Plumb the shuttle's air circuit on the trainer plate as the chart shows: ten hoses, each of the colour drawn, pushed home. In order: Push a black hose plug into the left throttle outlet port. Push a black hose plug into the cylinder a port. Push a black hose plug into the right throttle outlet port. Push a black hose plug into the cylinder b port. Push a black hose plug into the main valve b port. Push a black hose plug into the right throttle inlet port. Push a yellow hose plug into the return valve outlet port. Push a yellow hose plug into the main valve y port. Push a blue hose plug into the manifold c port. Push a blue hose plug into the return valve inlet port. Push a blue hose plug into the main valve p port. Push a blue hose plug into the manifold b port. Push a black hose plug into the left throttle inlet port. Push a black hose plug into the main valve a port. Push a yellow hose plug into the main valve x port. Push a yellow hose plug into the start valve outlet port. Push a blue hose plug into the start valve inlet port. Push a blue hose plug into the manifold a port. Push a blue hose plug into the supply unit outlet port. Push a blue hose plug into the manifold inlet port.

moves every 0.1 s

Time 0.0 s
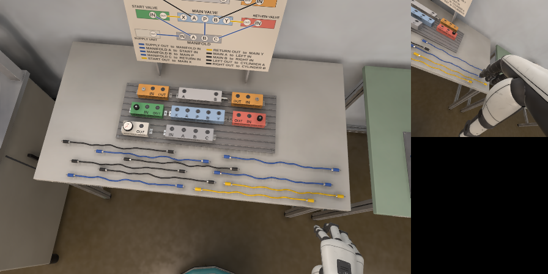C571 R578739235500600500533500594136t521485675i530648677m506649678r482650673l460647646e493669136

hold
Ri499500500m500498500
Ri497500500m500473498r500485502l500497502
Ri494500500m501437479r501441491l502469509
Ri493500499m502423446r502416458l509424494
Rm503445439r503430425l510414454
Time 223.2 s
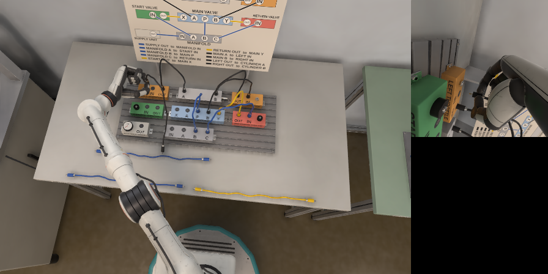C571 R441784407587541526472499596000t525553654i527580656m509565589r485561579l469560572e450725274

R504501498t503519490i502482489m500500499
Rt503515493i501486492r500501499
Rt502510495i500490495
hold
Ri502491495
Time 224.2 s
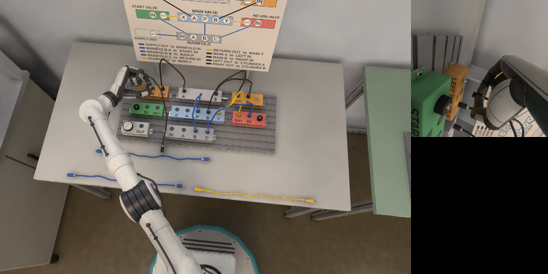C571 R441784407588541525472500596000t525553654i526580656m509565589r486562579l469560572e450726275

hold
hold
hold
hold
hold
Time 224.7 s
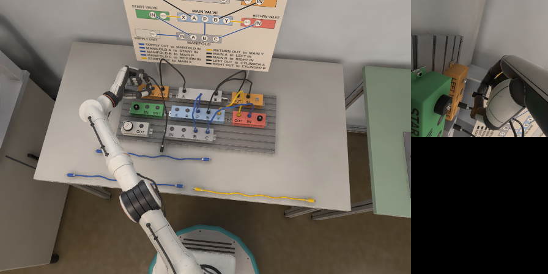C571 R441784407588541525472500596000t525553654i526580656m509565589r486562579l469560572e450726275

hold
hold
hold
R503502499500500503500
R506505500500500505500
R506506500500500505500t502511495i502489494
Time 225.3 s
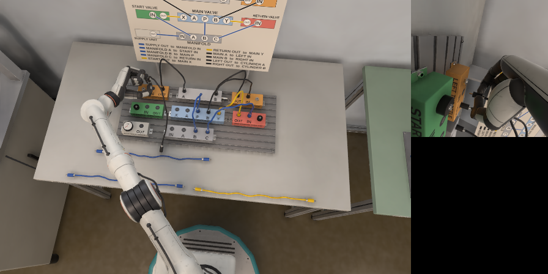C571 R442786407586544525472499596000t525553654i526580656m509565589r486562579l469560572e451725275

R504505499500500503500t502510496i502490495
R501505499
R501505499500500501500
R501505499
R501504498
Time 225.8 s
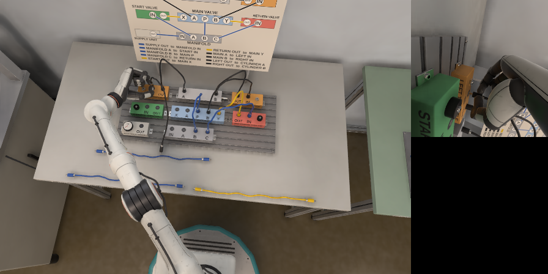C571 R443790407585547525473498596000t525552654i527580656m509565589r486562579l469560572e451725275

R500504498
R501505498t502511495i501489494
R501506498t503514494i502487493
R501507497t503516492i502485491
R502509497t504518491i504483490
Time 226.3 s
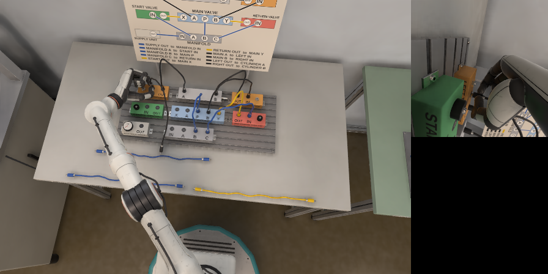C571 R443791407585547525473497596000t524553654i526580656m509565589r486562579l469560572e451725275

R502510497t504520489i504481488
R502512497t505522488i504479487
R502513496i503478486
Rt505522488
hold
